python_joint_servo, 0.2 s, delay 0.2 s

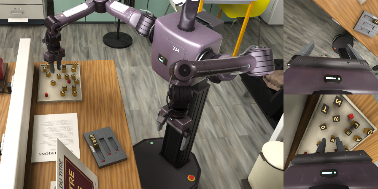R joints 117 79 -132 80 -76 8 -8, 423 -553 886, 0 1 -100, -99 -15 0, 33. L joints 157 45 -147 101 -82 40 126, 457 331 1127, 0 0 -100, 0 -100 0, 110. Torso joints 714. Base. Camera 1175 827 2029, -56 -52 -64, -74 67 10
right.servo_j([2.049, 1.374, -2.305, 1.395, -1.320, 0.144, -0.144])
right.gripper.move(0.033)
left.servo_j([2.733, 0.784, -2.559, 1.766, -1.436, 0.696, 2.206])
left.gripper.move(0.110)
torso.move(0.714)
base.move(0.000, 0.000, 0.000)

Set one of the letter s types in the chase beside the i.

right.servo_j([2.001, 1.366, -2.315, 1.187, -1.301, 0.198, -0.379])
left.servo_j([2.733, 0.784, -2.560, 1.765, -1.436, 0.696, 2.204])
